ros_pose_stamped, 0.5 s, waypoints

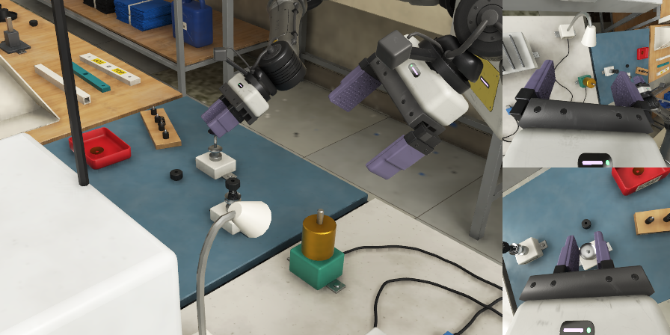R 546 -88 905, 77 27 -57, 33 -94 0, 28. L 377 408 1152, 68 -7 -73, 27 -90 34, 94. Base. Camera 540 1034 1490, -5 -85 -52, -100 5 1
right_pose: {position: {x: 0.5459, y: -0.0877, z: 0.9054}, orientation: {x: -0.875, y: -0.148, z: -0.455, w: 0.077}}
right_gripper: {position: 0.0276}
left_pose: {position: {x: 0.3768, y: 0.4080, z: 1.1521}, orientation: {x: 0.910, y: 0.191, z: 0.350, w: 0.114}}
left_gripper: {position: 0.0940}
base: {forward: 0.0000, left: 0.0000, turn_left: 0.000}

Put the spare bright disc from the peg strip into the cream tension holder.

right_pose: {position: {x: 0.5462, y: -0.0880, z: 0.8990}, orientation: {x: -0.876, y: -0.145, z: -0.455, w: 0.076}}
right_gripper: {position: 0.0228}
left_pose: {position: {x: 0.3768, y: 0.4079, z: 1.1520}, orientation: {x: 0.910, y: 0.191, z: 0.350, w: 0.114}}
base: {forward: -0.0001, left: 0.0001, turn_left: 0.000}
